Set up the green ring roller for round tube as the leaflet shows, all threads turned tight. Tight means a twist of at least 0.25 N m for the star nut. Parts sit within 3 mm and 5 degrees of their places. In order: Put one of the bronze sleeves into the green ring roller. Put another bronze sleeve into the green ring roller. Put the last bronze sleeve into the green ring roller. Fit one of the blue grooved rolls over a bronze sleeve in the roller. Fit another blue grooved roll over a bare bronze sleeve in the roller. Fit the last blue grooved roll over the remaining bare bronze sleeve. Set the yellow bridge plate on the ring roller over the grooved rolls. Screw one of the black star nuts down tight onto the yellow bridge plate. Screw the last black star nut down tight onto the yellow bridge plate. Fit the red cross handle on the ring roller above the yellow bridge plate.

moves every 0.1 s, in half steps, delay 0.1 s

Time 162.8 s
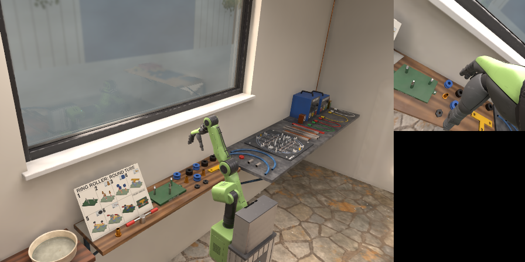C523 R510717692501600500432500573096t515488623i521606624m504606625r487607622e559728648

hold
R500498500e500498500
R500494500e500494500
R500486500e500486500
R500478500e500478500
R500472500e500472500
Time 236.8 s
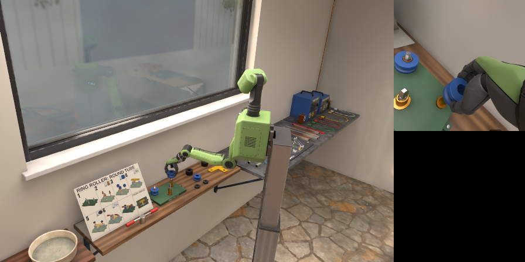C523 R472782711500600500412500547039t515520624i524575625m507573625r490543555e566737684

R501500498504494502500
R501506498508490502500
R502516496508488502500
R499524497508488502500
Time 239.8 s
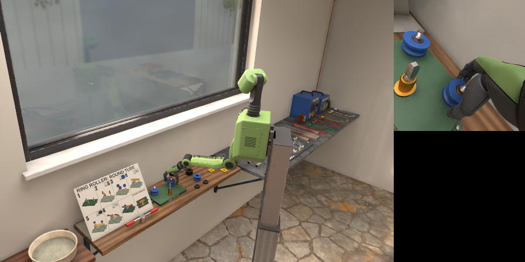C523 R472797711497600505408496538065t515507625i524587626m506587625r490540565e566737682

R528452520496516509500
R554464536497520505500
R577480548498522499500
R587490555499524497500
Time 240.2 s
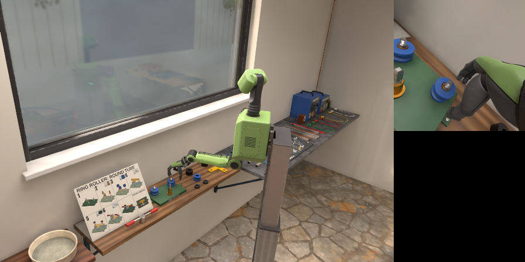C523 R480788716493600503413492549068t515506625i524588626m506588625r490540566e575738685

R591496557500524496500
R590498559500524496500
R588498558500526496500
R586500562500526496500
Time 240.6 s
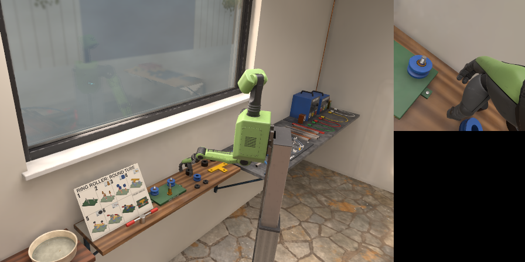C523 R498787727496600504423494564068t515506625i524588626m506588625r490540566e590736695

R581506559501526494500
R571516552500524496500
R555520538496522498500
R536520523496518500500
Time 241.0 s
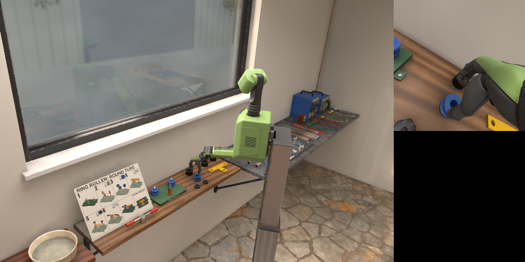C523 R514790739499600503436497576068t515506625i524588626m506588625r490540566e602730704

R517514510496512500500
hold
R500502500
R500500500
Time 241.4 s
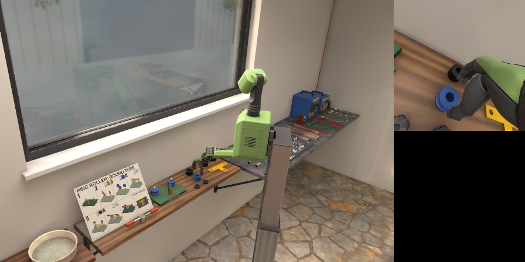C523 R518792740499600501441499581068t515506625i524588626m506588625r490540566e604728705

hold
R500504500
R498512499501498498500
R498524499499496497500
R500536500498494499500
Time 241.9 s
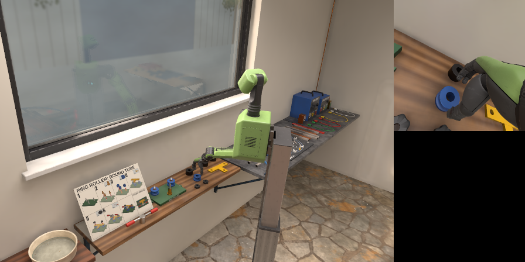C523 R518794741500600501441499580068t515506625i524588626m506588625r490540566e603729705

R500542500498494499500
R500542500498494499500
R500536500500494500500
R500526500500496500500
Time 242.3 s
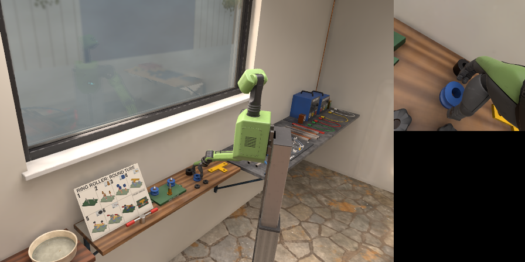C523 R518801741501600500438500578068t515506625i524588626m506588625r490540566e601731702

R500514500500498500500
R500506500
hold
hold
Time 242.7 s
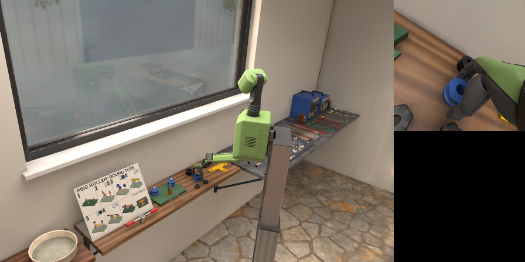C523 R518805741501600500436500577068t515506625i524588626m506588625r490540566e600731701

Rt500507500i500492500m500492500
Rt500510500i500489500m500488500
Rt500510500i500489500m500488500
Rt500510500i500495500m500495500
Rt500503500i500495500m500495500
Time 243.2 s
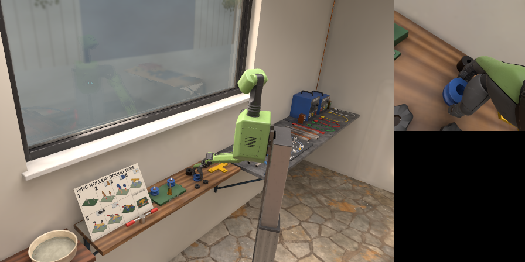C523 R518805741501600500436500577049t515514625i524578626m506578625r490540566e600731701

Rt500503500i500499500m500500499
Rt501509498i500494499m500494498r500500499
Rt502522495i499489498m500489497r500500497
Rt503532490i498484496m499484495
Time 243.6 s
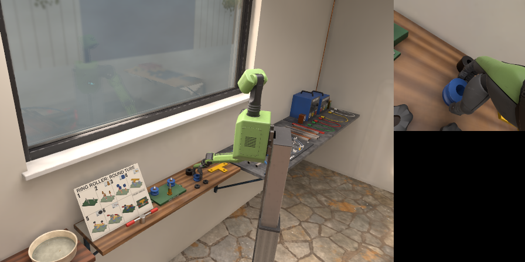C523 R518805741501600500436500577044t515517625i524576626m506577625r490540566e600731701

Rt502530491m499484495r500500497
Rt502529492i498483497m500481495r500500497
Rt502527493m500482495
Rt502525493i499484497r500500497
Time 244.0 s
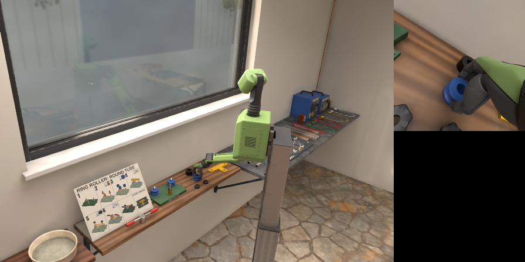C523 R518805741501600500436500577039t515521623i524575625m505576625r490540562e600731701

Rt502523494i498486497m500484495r500500497
Rt502519496i498488498m500487496
R501494498501498498500t501515498i498490499m500490497r500501497
R499484497503494497500t501514498i499491499
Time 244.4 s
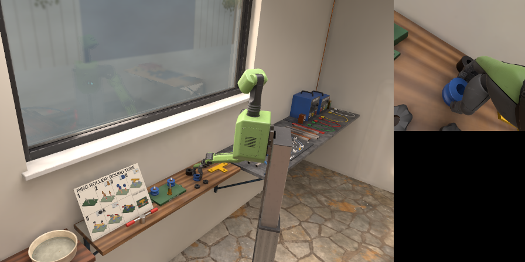C523 R518805741501600500436500577039t515520624i524574625m506575626r490540558e600731702

R492468490505490498500t501514498
R482454476507484499500t502513498i499491498m501496499r500501499
R465444456504482500500t502511498i499492498m501497499r500502499
R449446435502480501500t501510499i499493499m501498500
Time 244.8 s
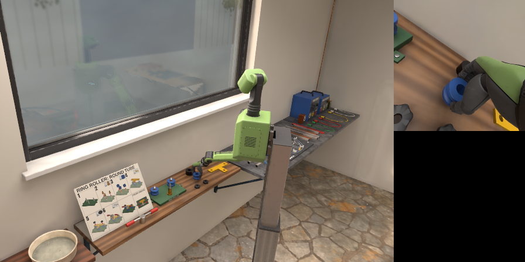C523 R516800739502600503431499572038t514519624i524575626m506571625r490542556e602731702

R435452422499478502500t501509499
R429460415497478501500t501510498
R427462414496478500500i498492499m500497499
R430464413496478500500
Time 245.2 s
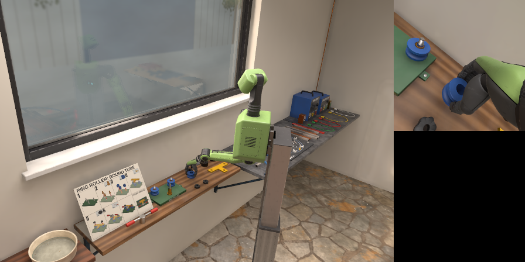C523 R504790725501600504421498561039t515519624i524575626m507572625r490543556e596735695

R430464413496476500500
R430462413497474503500t501511498
R426458416497472503500t501513498i499491498m500497499
R427456418498474504500
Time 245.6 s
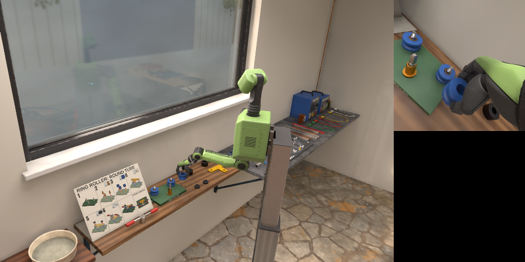C523 R490783708500600501412500547039t515519624i524575626m506572625r490543556e584739683

R430464422498474504500
R436478424499474502500t501514498m500496499
R450494437498476499500
R469508457500482496500t502515498i499491499
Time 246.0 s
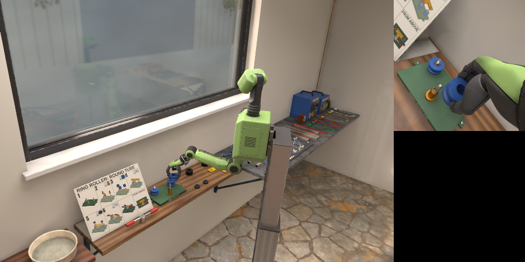C523 R476776692498600500404499529039t515519624i524574625m506571625r490543556e571740672

R488512477500490496500t502514498
R498506490t502513498
R501498498500498500500
R501496498t501511498i499492499m500497499
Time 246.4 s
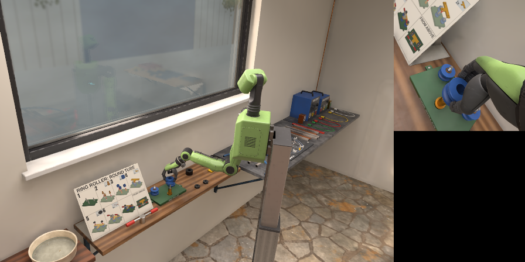C523 R471778686501600500402501521039t515520624i524575625m506572625r490543556e566739668

Rt501510498
R501500498501498503500i499493499
R500502500505494504500m500498500
R502510501507490503500t501511498i499492498
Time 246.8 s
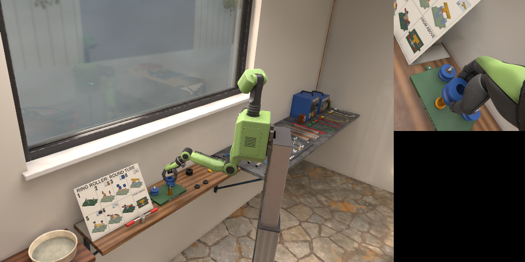C523 R471778686500600501402500519039t515519624i524575625m506571625r490543556e567739668

R502520501507490503500t501512498i499491498m500497499
R503530499505494503500
R501536498t501513498m500496499
R500534500t501514498i498491499
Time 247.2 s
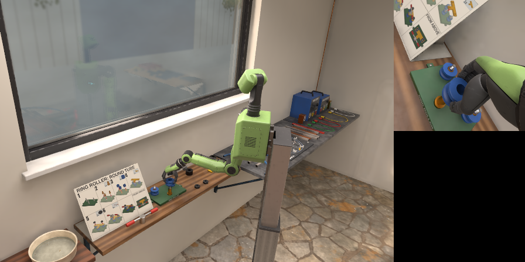C523 R472783687498600506401498514039t515519624i524574625m506572625r490543556e568739667

R500532500t501515498i498490499
R500528500
R501528498t501513498i499491499
R501528498
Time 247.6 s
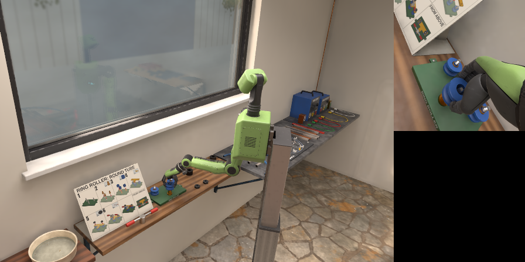C523 R471791687498600506401497514039t515520624i524575625m506572625r490543556e568739667

R501534498t501510498i499492498m500497499
R500532500t500509499i499493499m500498500
R500524500
R500512500t501511498i499492499
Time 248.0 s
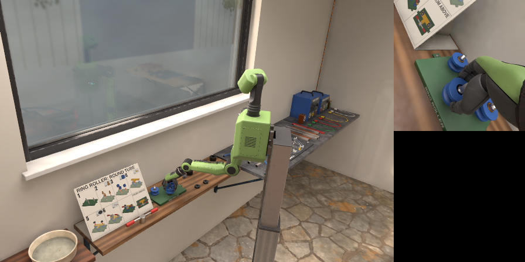C523 R471798687498600506401497514039t515519624i524575625m506572625r490543556e567739668

Rm500498499
R503500499t501510498
hold
Rt501511498
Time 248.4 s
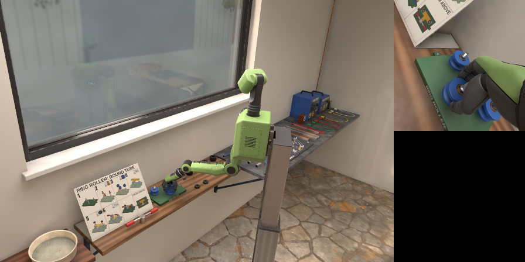C523 R471799687498600506401497514039t515519624i524575625m506572625r490543556e567739668

R500502500t500506500i499496500m500499500
Rt500501500i500501500m500500501
Rt500498500i500502500m500502500
Rt500497500i500503500m500503500
Rt500496500i500503500m500505500
Rt501492500i500508500m500511501r500499502
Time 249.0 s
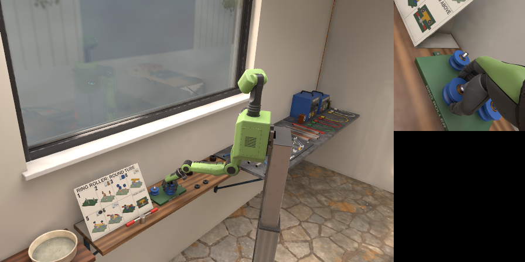C523 R471799687498600506401497514044t514516624i524577625m506573624r490543556e567739668

Rt501491500i500510500m500517501r500499505
Ri500507500m500517500r500499505
Rm500506500r500499505
Rm500499500r500499505
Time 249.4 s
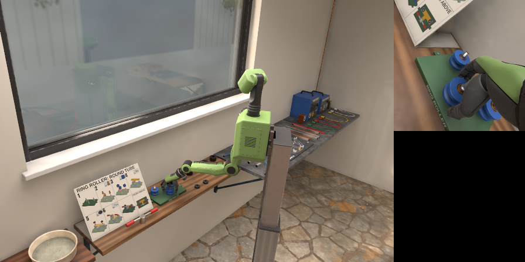C523 R472799687498600506401497514065t515508624i524587626m506590625r490542560e567739668

R500492500r500499505
R500484500r500499504
R500470500
R500454500
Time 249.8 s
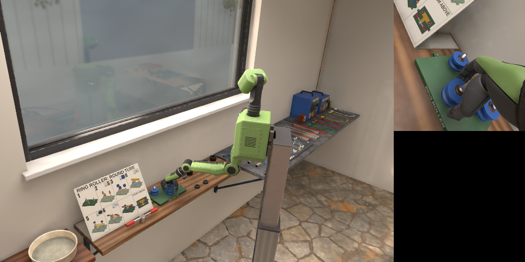C523 R472796687498600506401497514065t515507624i524587626m506587625r490540566e568739668

R500450500
R501462498
R501478498
R500490500
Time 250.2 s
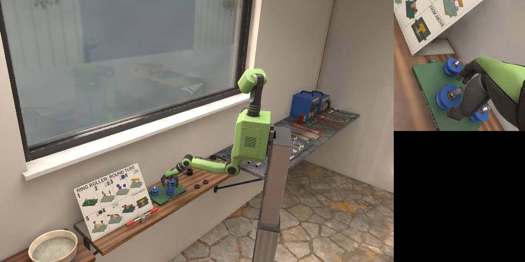C523 R472788686498600506401497514065t515507624i524587626m506587625r490540566e568739667

hold
hold
Rt500499500i500501500m500499500
Rt500495501i498506501m499487496
Rt500489500i495513500m499466480
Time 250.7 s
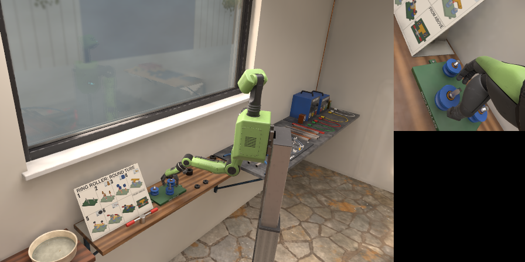C523 R472788687498600506401497514066t515505624i524588626m506584625r490540566e568739667

Rt500484499i494516498m500460461
Rt500486498i494512497m501471459
Ri496507498m501488472
Ri497503499
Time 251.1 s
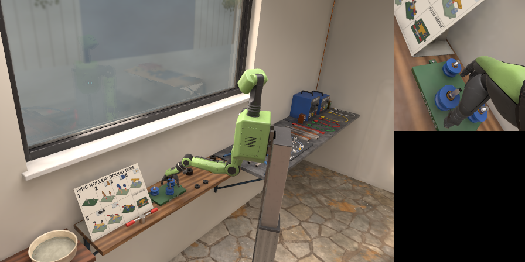C523 R472788687498600506401497514070t515489623i517605624m506544581r490540566e568739667

Rm500499494
Rm500500495
hold
R501498503t500511502i500488502
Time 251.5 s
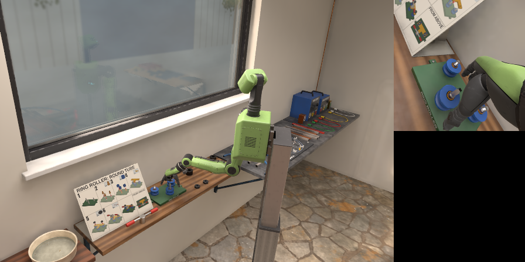C523 R472788687498600506401497514071t515488623i515606623m506543575r490540566e568739667

R506492511499506502500t500516501i500482498
R518486524497512501500t500516498i500483496
R539478540496522500500t500511493i500487487
R558474555494530499500t501511486i501490485
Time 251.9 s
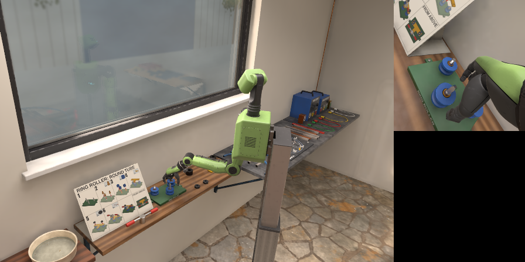C523 R475785691498600504403497522043t515506622i515585619m506543574r490540566e572740670

R571468566493536497500t501510485i500496492
R576466565495536497500t500505491i501497494
R572466564496534498500t499501498i500499500
R565468556499530497500t499504500i500495498m500500499r500500499
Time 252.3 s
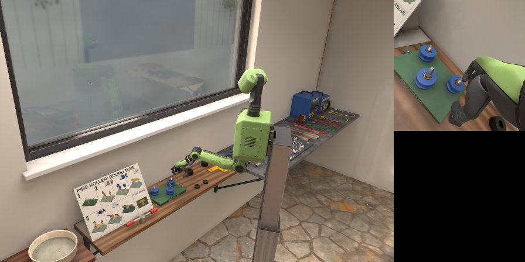C523 R489779702499600500410499543031t516515609i516579609m506543574r490540566e581740678

R545476541499522497500t500501500i499500500m500501500r499500500
R526484525501514498500t500505498i500496498m500500499r500500499
R510492511t501499498i500502499
R503498503m500500501r500500501
